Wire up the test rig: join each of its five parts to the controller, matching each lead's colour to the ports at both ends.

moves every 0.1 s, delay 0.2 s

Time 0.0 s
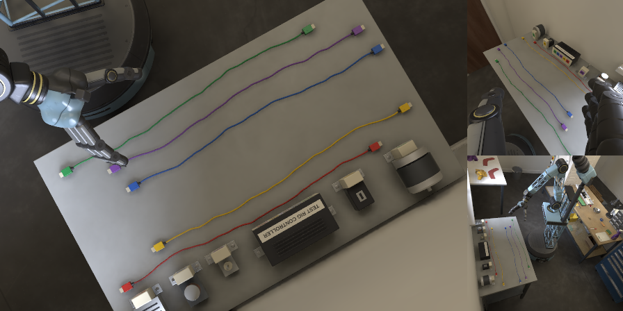C585 R443794298572567484476501403152t500408676i530590678m500590678r470590678e360657375

hold
Ri500503499r500503499
Ri500513494r500513494
Ri500520490r500520490
Ri500527483r500527483
Ri500521485r500521485
Ri500514489r500514489
Ri500507494r500507494
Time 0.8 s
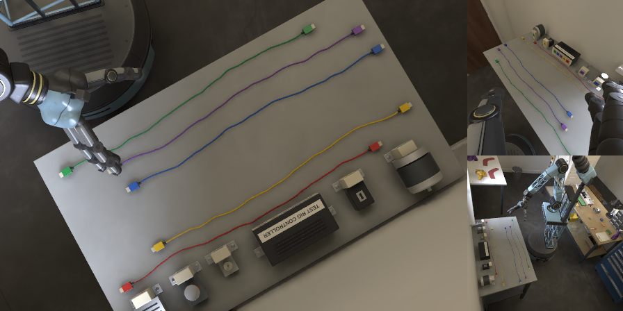C585 R443794298572567483476501403152t500407676i530614665m500590678r470614665e360657375

hold
hold
R500500499t500504500m500497500
R501501497t500507500m500493500
Rt500510500m500490500
R501501498t500510499m500490499
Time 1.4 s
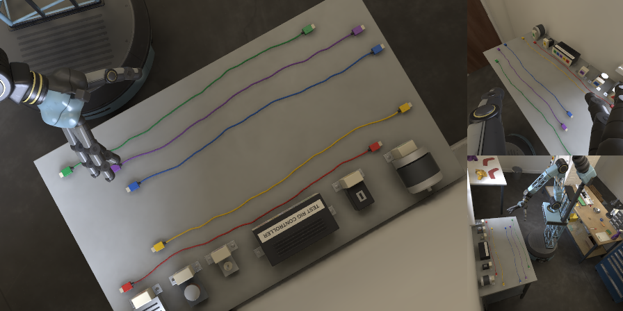C585 R443794297572567483476501403152t500410676i530624657m500588678r470624657e361657375

Rt500509499m500490499
Rt500508500m500490500
Rt500507500m500490500
Rt500506500m500489500
Rt500507500m500489500 B501500503
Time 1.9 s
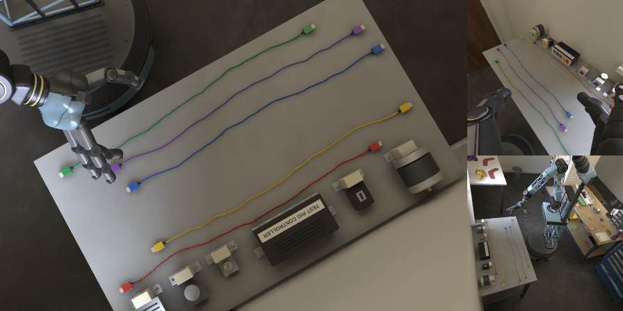C585 R443794297572567484476501403124t500424676i530624657m500571678r470624657e361658374

Rt500507500m500489500 B502500511
Rt500508499m500489500 B505500525
Rt500508499m500489500 B508500540
R501500501t500509500m500489500 B510500553
Rt500509500m500488500 B512501562
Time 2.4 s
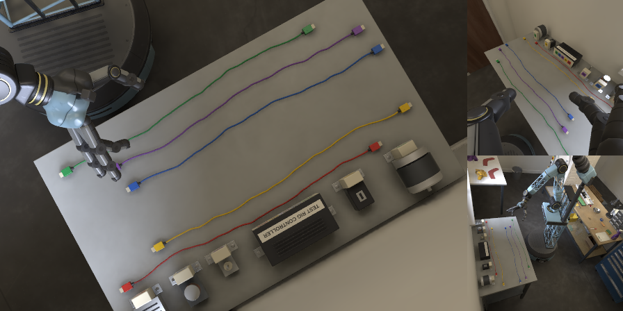C585 R448794300573567487481501402097t500434676i530625657m500554678r470625657e363658373

Rt500510500m500488500 B514501570
R501500501t500509500m500488500 B515501574
Rt500509500m500488500 B515501575
Rt500510500m500488500 B515501574
Rt500511500m500489500 B514501569
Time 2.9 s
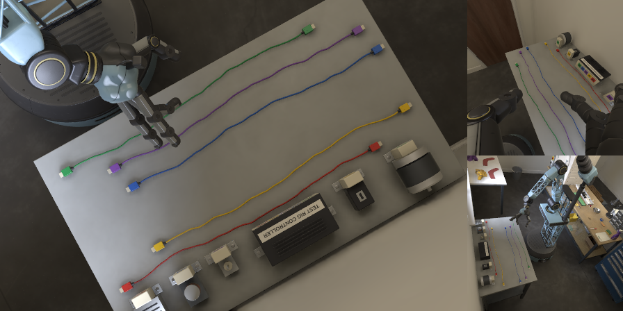C585 R471794317574567502501501400070t500445676i530625657m500539678r470625657e372658372

Rt500512500m500489500 B512501561
Rt500512500m500495500 B510501551
R499499499t500512500m500496500 B508500539
Rt500512500m500498500 B505500524
R499500498t500512500
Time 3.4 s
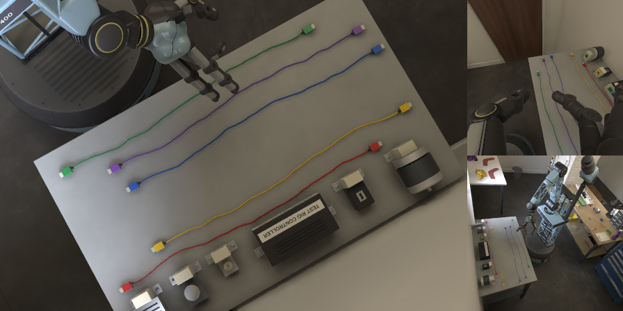C585 R492794344571568519525501403037t500462676i530624657m500523678r470624657e384658373

Rt500503499i500500501m500494498r500500501
R499500499t500512496i500495504m500479492r500495504
Rt500502500i500499500m500501500r500499500
Rt500503501i500501499r500501499
Rt500500501i500505495m500505502r500505495
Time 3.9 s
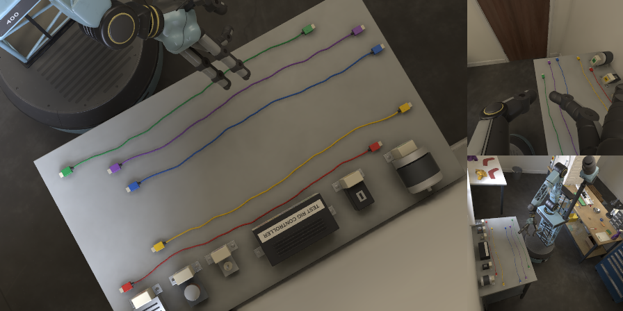C585 R494794347571567521528501404010t500476674i530621660m500510674r470621660e384658373

Rt500501501i500503497m500505502r500503497
Ri500505496r500505496
Ri500505496m500503501r500505496
hold
Ri500503497r500503497
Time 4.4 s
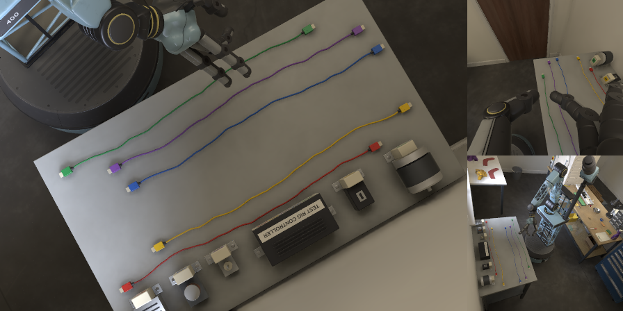C585 R494794347571567521528501404020t500477676i530622660m500520678r470622660e384658373

R500500499
R501500497500501500500
R504501492500503501500
R506502486500506501500
R509503480500508502500
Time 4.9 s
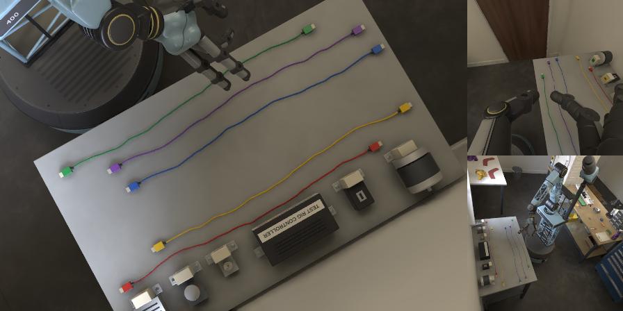C585 R495794345571568520526502403020t500477676i530624657m500520678r470624657e385658373

R510504474500510502500
R512504468500512503500
R513505463500515503500
R513506458500517503500
R513506454500519503500
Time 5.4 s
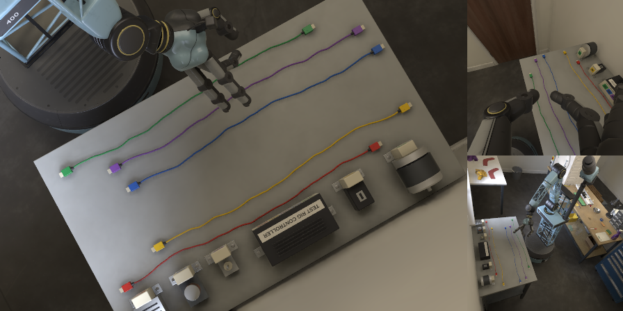C585 R500797331570571508508503400020t500477676i530624657m500520678r470624657e390659369

R512506449500521504500
R511506445500523504500
R509507442500525504500
R507508440500527503500
R504508439500528503500
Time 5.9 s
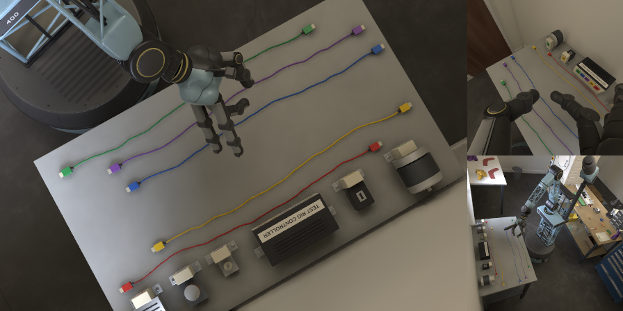C585 R505801305564575484471504404020t500477676i530625657m500520678r470625657e398662362

R501508439501529503500
R497507438501530503500
R493508438501532503500e520513481
R490508442501532503500e523514483
R488508446500533502500e524515484
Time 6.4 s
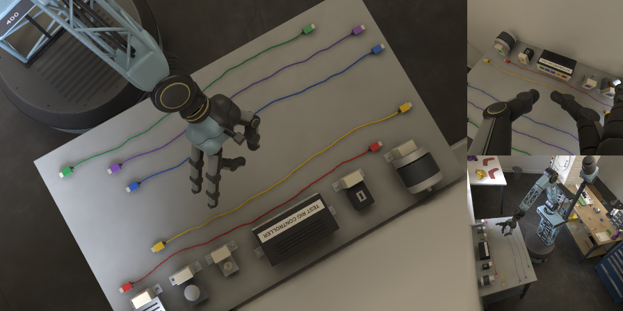C585 R504806274544579458429503430020t500477676i530625657m500520678r470625657e408668351

R484509450500533502500
R482510454500533502500
R480511458500532502500
R479511464499532502500e522519483
R477511470499531502500e521520483
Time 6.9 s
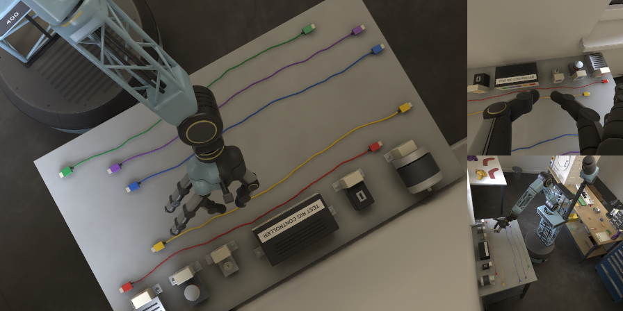C585 R495811249513581443402501479020t500477676i530625657m500520678r470625657e419677342

R476510474499531502500e519520483
R477510479499529502500e519520484
R478510484498528502500e518520484
R479510488498527502500e517520485
R480509492498525503500e516520486
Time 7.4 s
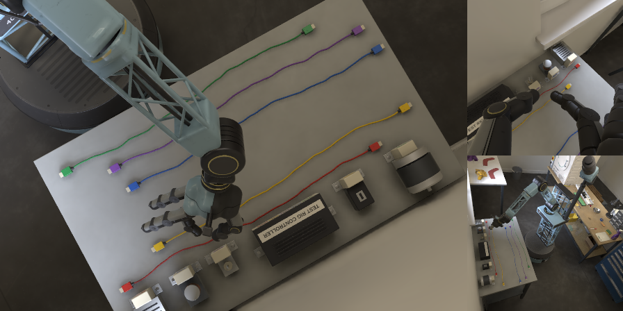C585 R483816236480580444405498530020t500477676i530625657m500520678r470625657e428686333

R482508494499523503500e514519487
R484507497499521503500e513518488
R486506499499520503500e511517489
R487506501498517503500e510515490
R489505501498515503500
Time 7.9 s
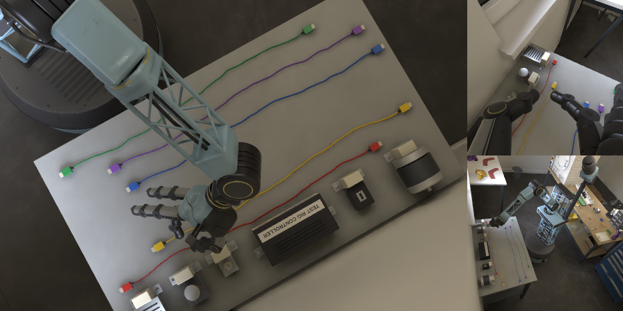C585 R474820234458578454422496563020t500477676i530625657m500520678r470625657e433694327

R491503502499513503500
R493503502500511502500
R494503502499509502500
R495502502499507502500
R497501502500505501500
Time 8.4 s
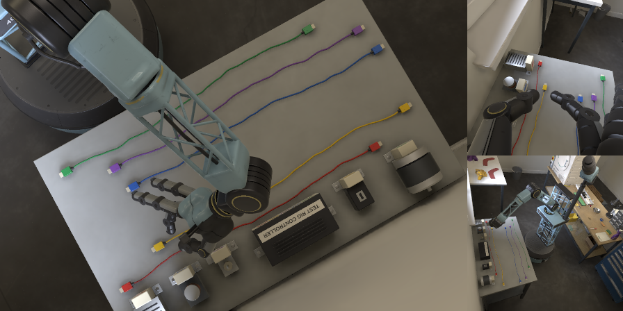C585 R469822235444575464441494580020t500477676i530625657m500520678r470625657e438701323

hold
R499500500500501500500
R500500500
hold
hold
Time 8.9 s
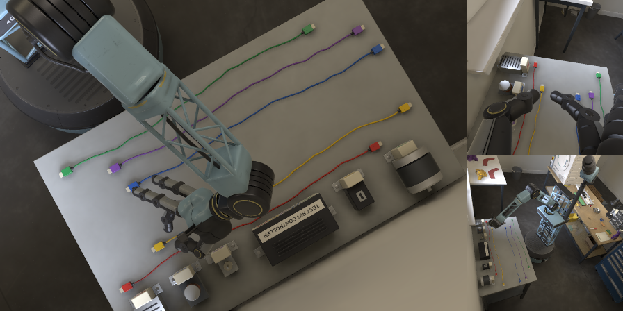C585 R468822236442574467445494583020t500477676i530625657m500520678r470625657e438702322

R499502499
R498506498
R494514497499501501500
R491521495
R489530493500501501500
R487536491500501501500
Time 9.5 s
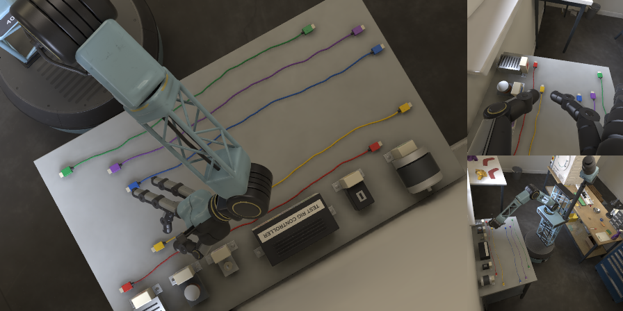C585 R466827235441573467445494584020t500477676i530625657m500520678r470625657e440705321

R485540490
R486540491499501500500
R490534494499501500500
R495527496500501500500
R498518499
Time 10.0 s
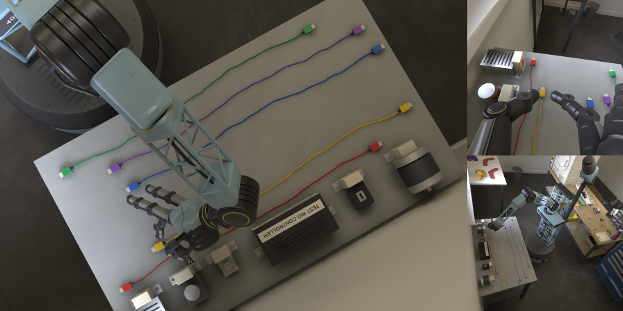C585 R459846230439573467447494585020t500477676i530625657m500520678r470625657e443715314

R499511499
R499505500
R500502500
hold
hold
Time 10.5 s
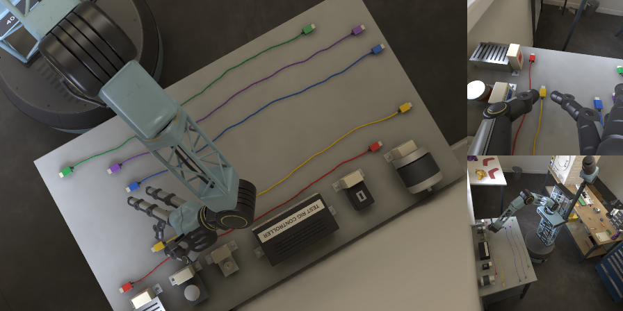C585 R459851230439573468448494585020t500477676i530625657m500520678r470625657e444719312

R500502500
R499504500
R499508499
R498512499
R498517499
R497521498500499500500
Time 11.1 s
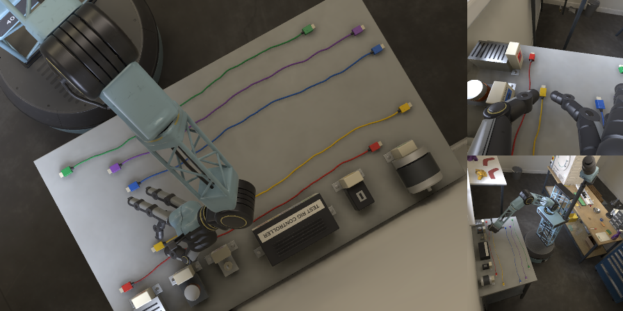C585 R459854230439573468448494585020t500477676i530625657m500520678r470625657e445721311

R498522498
R498522499
R499519500
R500515500
R500510500
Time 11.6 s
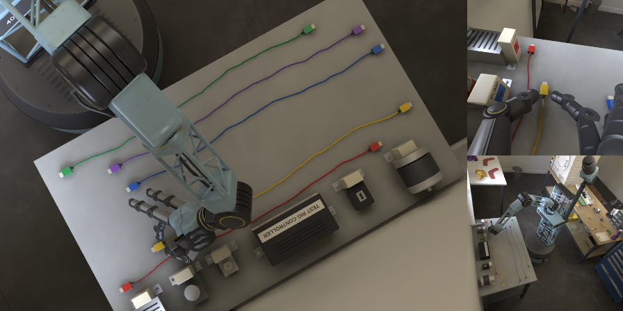C585 R458865229439573468447494585020t500477676i530625657m500520678r470625657e447728308

R500507501
hold
hold
R499502501t500503500m500497500
R499501501t500504500m500495500
Rt500505500m500495500
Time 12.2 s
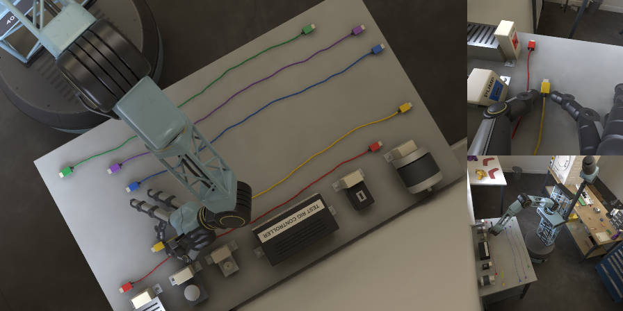C585 R458867229440572467447495585019t500478676i530625657m500520678r470625657e448729308

Rt500505500m500495500
Rt500505500m500495500
Rt500505500m500495500
Rt500505500m500495500
Rt500505500m500499500
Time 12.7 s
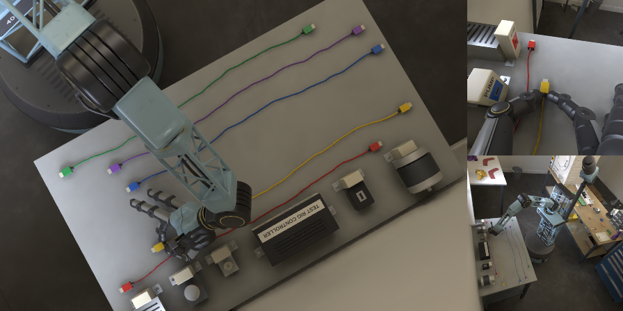C585 R458867229440573467447494584008t500482676i530625657m500513678r470625657e447729308

Rt500506500
Rt500506500
Rt500506500
Rt500506500
Rt500502499m500498499
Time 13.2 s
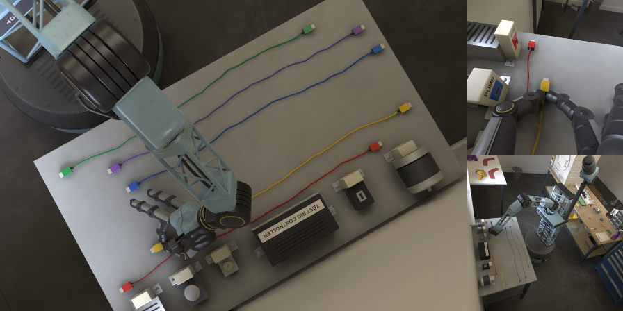C585 R458867229440573467447494584000t500489676i530625657m500512678r470625657e447729308

Rt500513494i500497503m500480491r500497503
Rt500523487i500493506m500463479r500493506
Rt500531480i500493506m500453468r500493506
R500501500500500500500i500492506m500454468r500492506
Ri500492506r500492506
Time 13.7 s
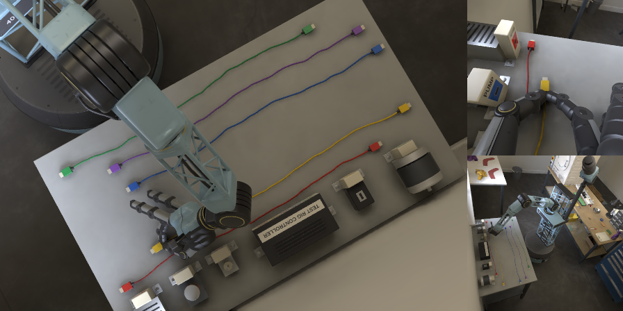C585 R458867229440573467447494584000t500492676i530619662m500510678r470619662e447729308

Ri500492506r500492506
Ri500492505r500492505
Ri500492505r500492505
Ri500492505r500492505
Ri500492505r500492505
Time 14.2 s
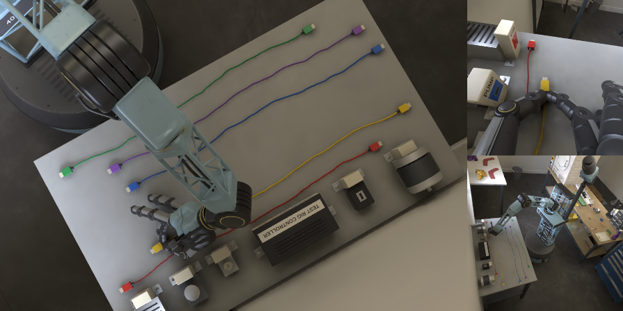C585 R458867229440573467447494584000t500492676i530608670m500510678r470612667e447729308

hold
R500499500i500497501r500492505
R500497500
R499494500499499500500i500499500r500492505
R499491500499497500500i500497501r500492504
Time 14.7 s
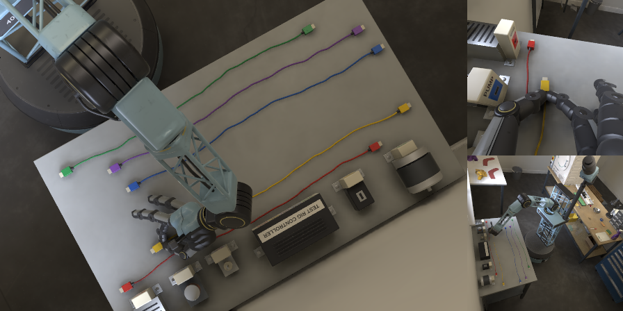C585 R458867229439573468447493584000t500492676i530599675m500510678r470607670e447729308

R499486501499494500500
R501480502499491499500t500526484i500495502m500460474r500494503
R504478505499488499500t500521488i500493503m500466481r500491504e498473518
R509481509499486500500t500516492i500492503m500474487
R517486515500484500500t500515492i500497501m500476488r500495502
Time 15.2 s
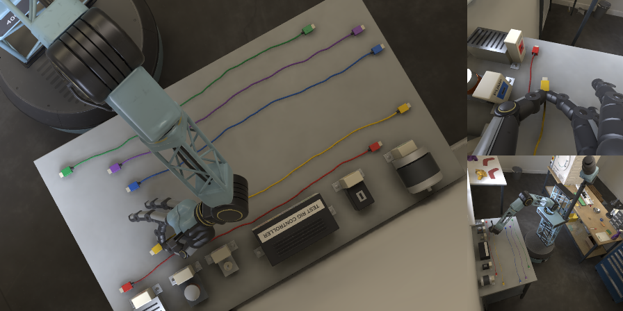C585 R458860230443573461439494579000t500492676i530595676m500510678r470598675e446723311

R522490518500482500500t500515493i500501500r500499500
R525494521499481499500t500516492i500504499m500474487r500501499
R527497522499480499500t500519490m500469483r500502499
R528498522500480499500m500470484
R527498521500480500500m500469483
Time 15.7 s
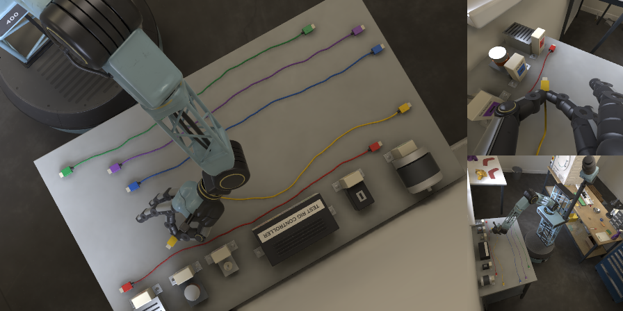C585 R469855238460573444416496554000t500492676i530593677m500510678r470592677e448710324

R526499521500480500500t500522488i500501499m500465480r500501500
R526500521499480499500t500525485m500461475
R525500520500480499500t500528483m500457472e507491524
R525500520500480499500t500531481m500454468e506492523
R525500519500480499500
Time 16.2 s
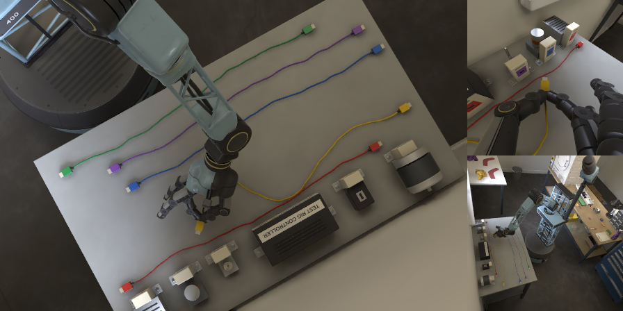C585 R483854248483572433402497522000t500492676i530594676m500510678r470594677e451705335

R524501519500480499500
R523501518500480499500
R523502518500480499500
R523503517500480499500
R523504516500480499500
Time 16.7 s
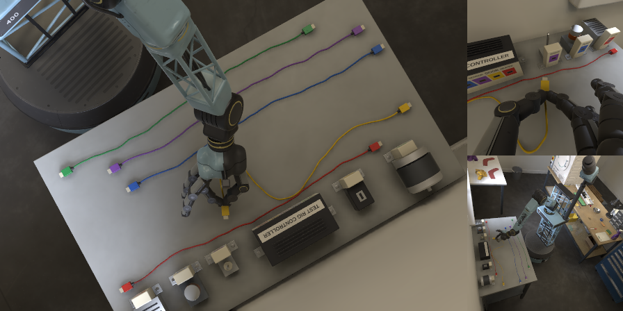C585 R495855257505572431400497490000t500492676i530594676m500510678r470594677e452702342

R522505515501480499500
R521505513501481499500
R520504510501483499500
R519504505500486499500
R516504497500490499500
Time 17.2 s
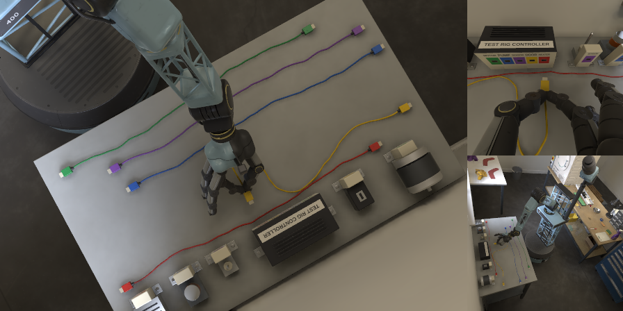C585 R508857265529573438410498456000t500492676i530594676m500510678r470594677e448701337

R514503490501494499500
R510501488
R506500491500499499500t500529482m500456470
R503500495t500524486i500496502m500463477r500497501
R501500497t500519490i500493503m500470484r500494502
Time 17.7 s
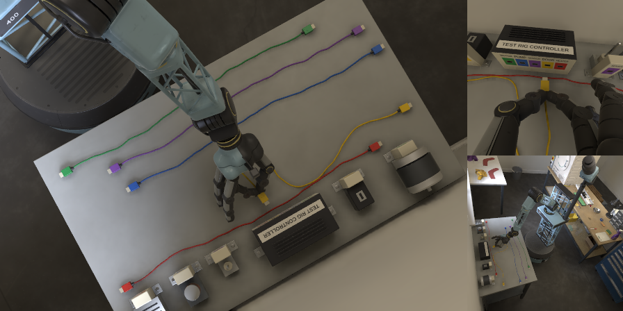C585 R514858262536573442415500447000t500492676i530594676m500510678r470594677e447704331

Rt500515493i500496502m500476488r500496501
Ri500500499r500499500
Ri500503499r500503499
Ri500504499r500504499
Ri500503499
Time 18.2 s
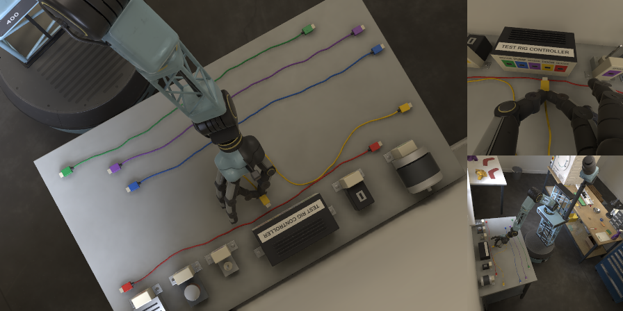C585 R515858261536573442415500447000t500492676i530590678m500510678r470590678e447704330

R501500497500501500500r500502499
R503500493500503500500
R505500491500505500500
R506500491500505500500i500501500
R505499493500504500500
R504499492
